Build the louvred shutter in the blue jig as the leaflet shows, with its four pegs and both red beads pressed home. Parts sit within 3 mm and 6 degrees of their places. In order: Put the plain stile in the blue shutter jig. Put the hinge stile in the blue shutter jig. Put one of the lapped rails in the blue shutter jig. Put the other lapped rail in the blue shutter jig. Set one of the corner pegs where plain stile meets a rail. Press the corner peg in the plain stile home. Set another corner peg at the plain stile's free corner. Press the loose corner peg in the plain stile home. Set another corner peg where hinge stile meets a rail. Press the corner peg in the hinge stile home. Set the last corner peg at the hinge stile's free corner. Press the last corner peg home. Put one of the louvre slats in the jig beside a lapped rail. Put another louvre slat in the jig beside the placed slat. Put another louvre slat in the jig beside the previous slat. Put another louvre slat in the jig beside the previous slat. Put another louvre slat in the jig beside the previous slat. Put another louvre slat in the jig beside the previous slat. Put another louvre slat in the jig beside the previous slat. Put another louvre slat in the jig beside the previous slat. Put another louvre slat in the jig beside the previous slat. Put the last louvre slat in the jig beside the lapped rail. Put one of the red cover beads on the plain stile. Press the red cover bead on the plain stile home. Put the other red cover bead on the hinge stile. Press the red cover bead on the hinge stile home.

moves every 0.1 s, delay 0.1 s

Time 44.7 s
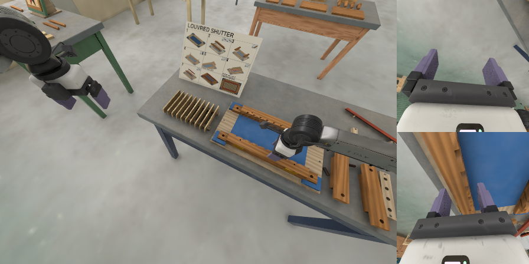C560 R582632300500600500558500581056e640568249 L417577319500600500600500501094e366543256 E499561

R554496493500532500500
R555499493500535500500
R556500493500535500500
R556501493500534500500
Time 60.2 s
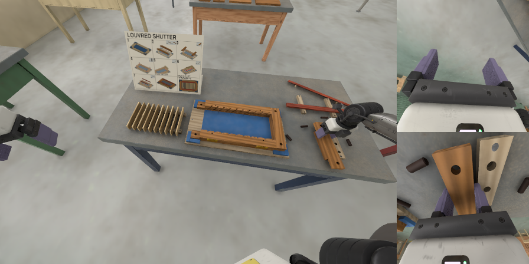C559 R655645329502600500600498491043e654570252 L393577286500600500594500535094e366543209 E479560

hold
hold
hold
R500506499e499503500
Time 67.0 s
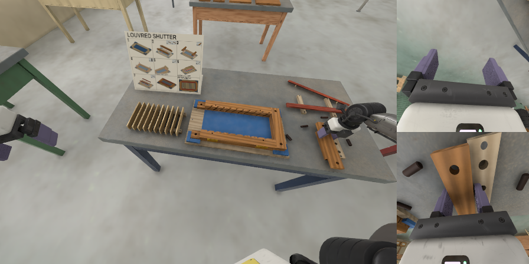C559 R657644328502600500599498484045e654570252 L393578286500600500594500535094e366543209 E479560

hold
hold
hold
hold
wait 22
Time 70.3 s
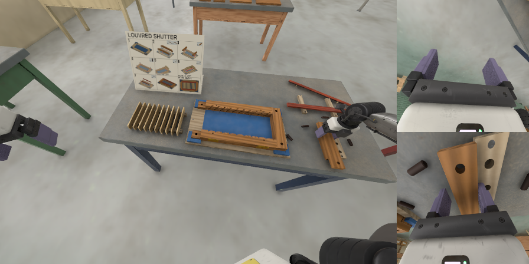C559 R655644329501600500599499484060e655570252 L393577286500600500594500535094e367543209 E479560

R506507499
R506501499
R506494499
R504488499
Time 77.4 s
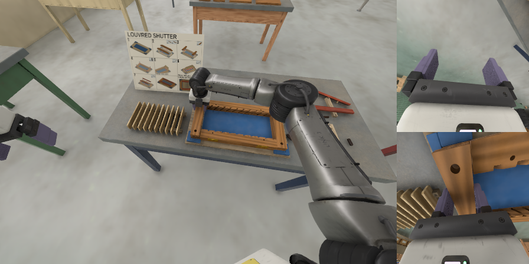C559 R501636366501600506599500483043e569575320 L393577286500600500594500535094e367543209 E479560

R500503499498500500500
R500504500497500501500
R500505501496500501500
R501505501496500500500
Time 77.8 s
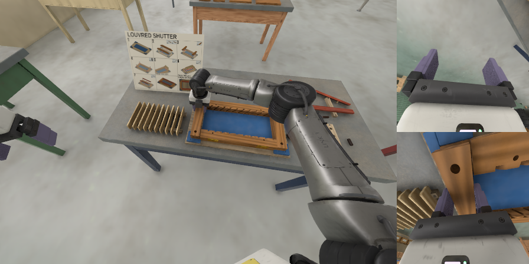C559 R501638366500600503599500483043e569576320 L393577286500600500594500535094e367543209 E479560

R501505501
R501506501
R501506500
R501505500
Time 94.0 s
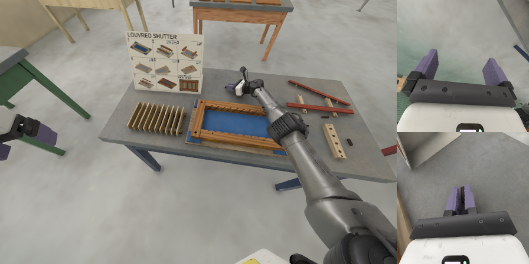C559 R547645418431543558564500577013e579603313 L393577286500600500594500535094e367543209 E479560

hold
hold
hold
R500496500
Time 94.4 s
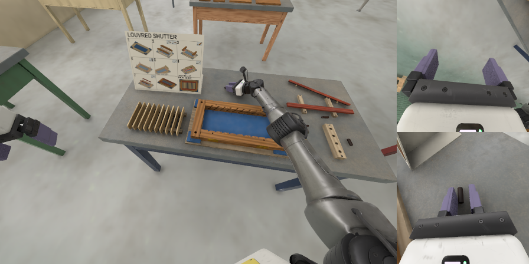C559 R546645418431543558564500577026e579603313 L393577286500600500594500535094e367543209 E479560

R500491500
R502485499499500498500
R504481498498500497500
R505482496497500496500
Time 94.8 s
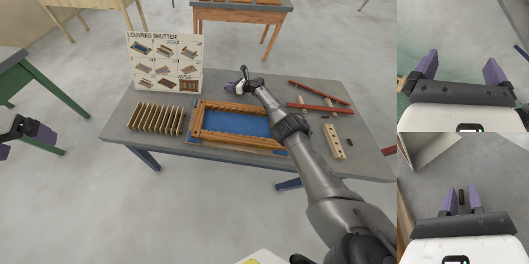C559 R547642418431544557564500577026e584603312 L393577286500600500594500535094e367543209 E479560

R505489495497500496500
R504495496
hold
R500500500499500500500
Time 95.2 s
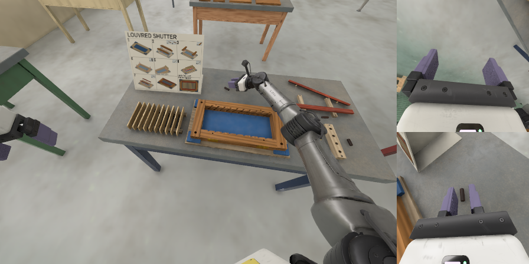C559 R549637416433550556564499577026e591600310 L393577286500600500594500535094e367543209 E479560

hold
hold
hold
R497505500500499500500
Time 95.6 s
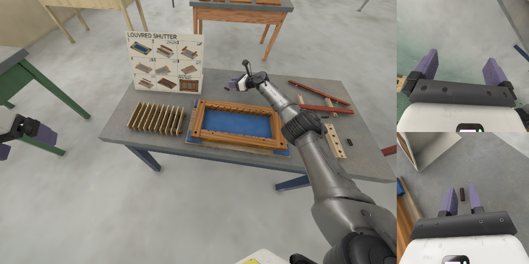C559 R549637416433550555564500577026e591600311 L393577286500600500594500535094e367543209 E479560

R493510501500498500500
R491515501500498500500
R492516501
R496515501500499500500
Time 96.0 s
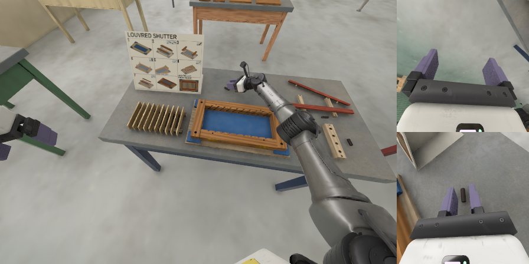C559 R547640416432550554562500578026e586601312 L393577286500600500594500535094e367543209 E479560

R498512500
R499507500
hold
hold
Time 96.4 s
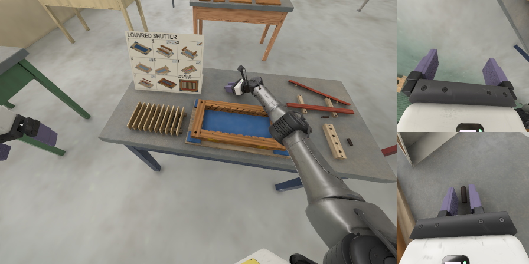C559 R545645416432550553562500579026e581602313 L393577286500600500594500535094e367543209 E479560

R500500500500500500483
hold
hold
hold
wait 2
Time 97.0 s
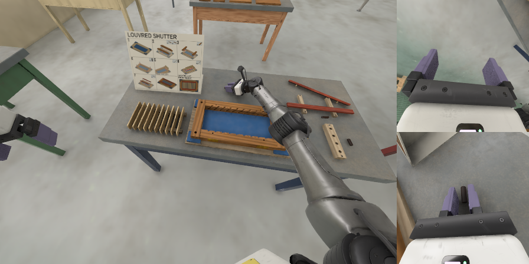C559 R545646416432550553562500579018e581602313 L393577286500600500594500535094e367543209 E479560

hold
R500500500500500500496
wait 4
R500492500
R499484499500500499500
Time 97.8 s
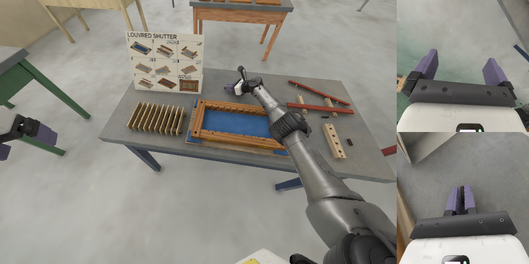C559 R545645416432550553562500579011e581602313 L393577286500600500594500535094e367543209 E479560

R494477495501499494500
R486476489502498488500
R478481482503497479500
R474488478504495471500
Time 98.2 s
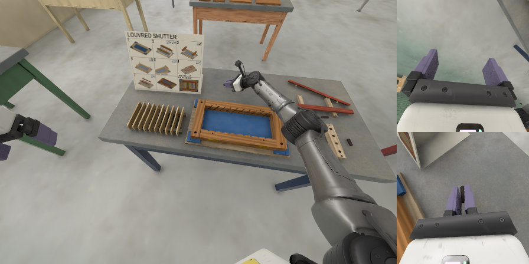C559 R541636413438557553560491580011e591599311 L393577286500600500594500535094e367543209 E479560

R473492477503493467500
R474494478501491465500
R476495479499490465500
R475495478497489465500
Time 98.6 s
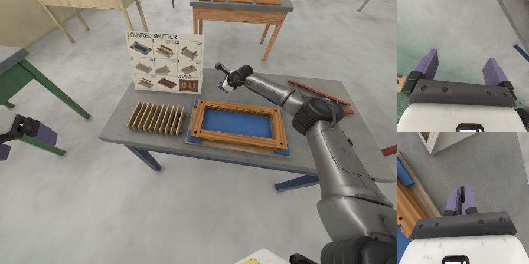C559 R530633404465579550539463584011e594587314 L393577286500600500594500535094e367543209 E479560

R475494477495489466500
R475493477493488466500
R475493477490487467500
R474493476488487468500
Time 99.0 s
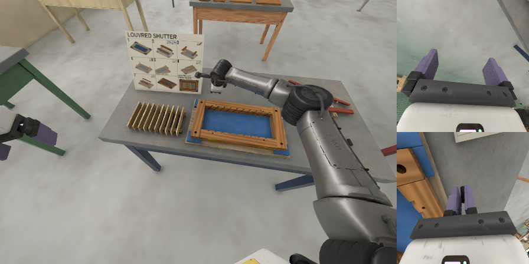C559 R520631395500591541504459591011e581578319 L393577286500600500594500535094e367543209 E479560

R473493476486487469500
R473493475484487471500
R472496475483488475500
R473499476485491480500
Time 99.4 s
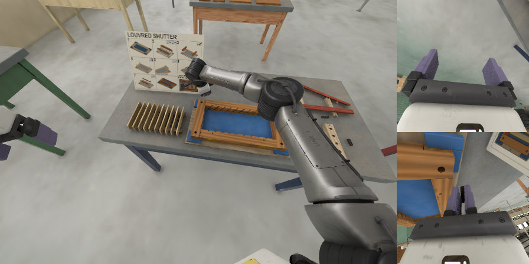C559 R510628385534591526473483595011e558573320 L393577286500600500594500535094e367543209 E479560

R479505481490494487500
R486510488495497494500
R495508495498499498500
R498503498
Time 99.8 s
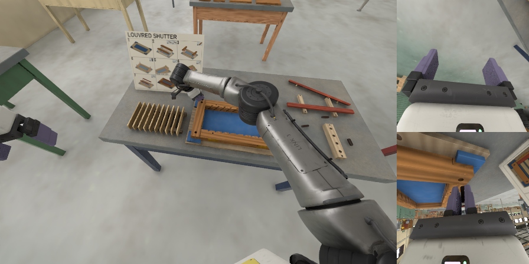C559 R502630378546587518465499594011e542574318 L393577286500600500594500535094e367543209 E479560

hold
hold
R500500500
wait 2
R500504500
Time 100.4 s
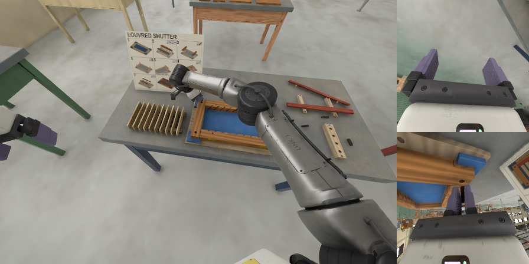C559 R502630378546587518465500594011e541575318 L393577286500600500594500535094e367543209 E479560

R500508499499500500500
R500510498
R500509498
R500507500
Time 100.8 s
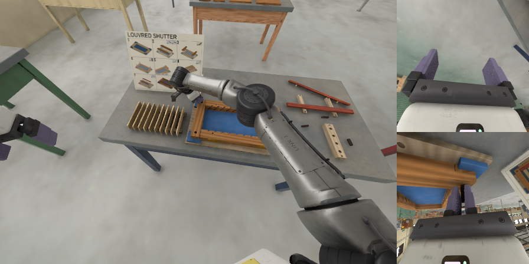C559 R502633378546587517465500594011e541576317 L393577286500600500594500535094e367543209 E479560

R500505500
R500504500
R500501500
R500500500
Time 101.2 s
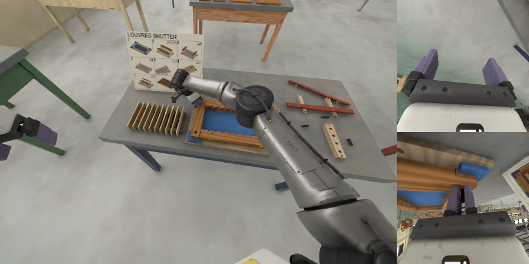C559 R502635378546587517465500594011e540578317 L393577286500600500594500535094e367543209 E479560

hold
R500500500500500499510
hold
R500500500500500500500
hold
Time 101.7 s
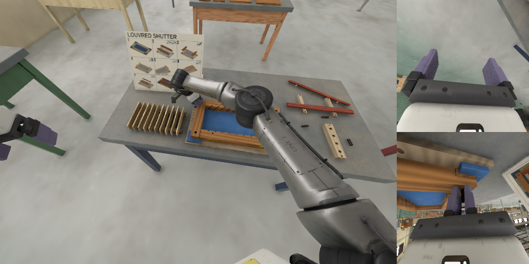C559 R502635378547587517465501594011e540578317 L393577286500600500594500535094e367543209 E479560

hold
hold
R500499500500500501500
R501497500499500504500
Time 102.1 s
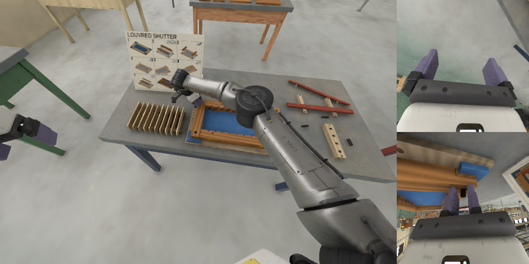C559 R502635378547587517465501594021e540578317 L393577286500600500594500535094e367543209 E479560

R502493501497500508479
R503489502495500513500
R503488502493500517500
R503491502493500519500
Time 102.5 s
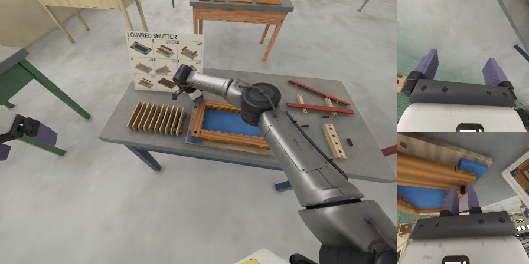C559 R502633378537592514465500594021e546576319 L393577286500600500594500535094e367543209 E479560

R503495502493500519500
R503499501493500518500
R503501501493500517500
R502505501496500511500
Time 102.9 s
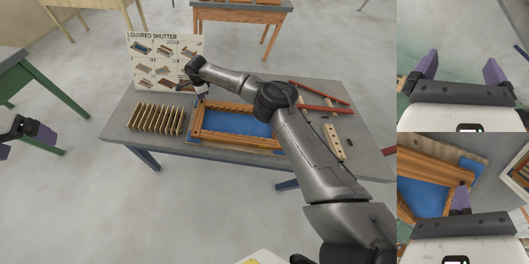C559 R503630379511599504464500593000e557576320 L393577286500600500594500535094e367543209 E479560

R501510501498500505500
R499511500499500502500
R499510500
R500510500
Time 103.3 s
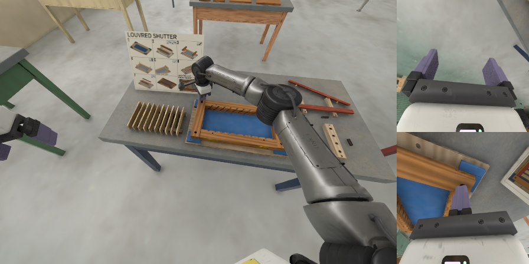C559 R504633379500600500464500593000e560579320 L393577286500600500594500535094e367543209 E479560

R501510500
R501512499
R501513498
R502514498
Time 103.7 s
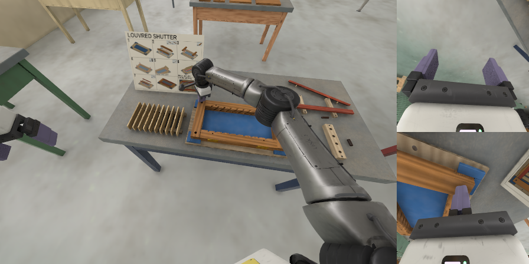C559 R504635379499600500465500594000e559580319 L393577286500600500594500535094e367543209 E479560

R502513497
hold
R501511497
hold
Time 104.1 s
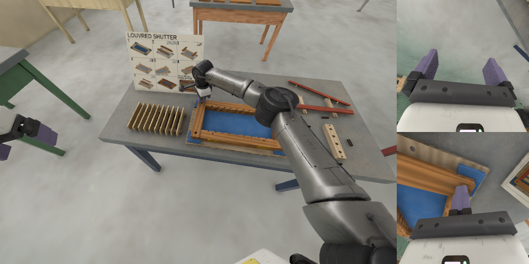C559 R504637379499600500465499593000e559581319 L393577286500600500594500535094e367543209 E479560

hold
R502508497
R502504497
R502501497
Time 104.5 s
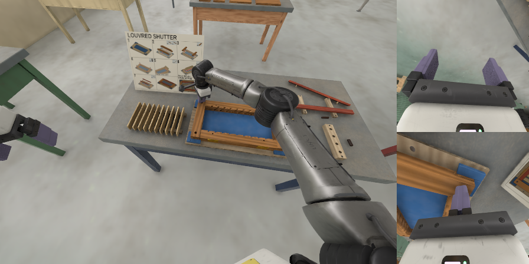C559 R504637379499600500465500593000e559581319 L393577286500600500594500535094e367543209 E479560

R501498498500500499520
R501498499
R500498500500500500500
hold
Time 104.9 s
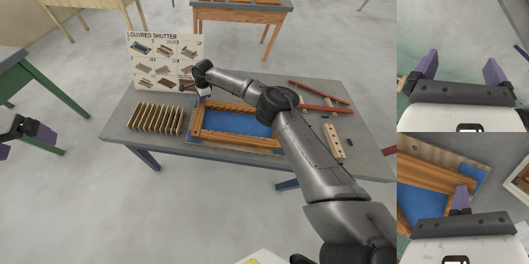C559 R504636379500600500464500593000e559580320 L393577286500600500594500535094e367543209 E479560

hold
hold
R500501500
R500504500
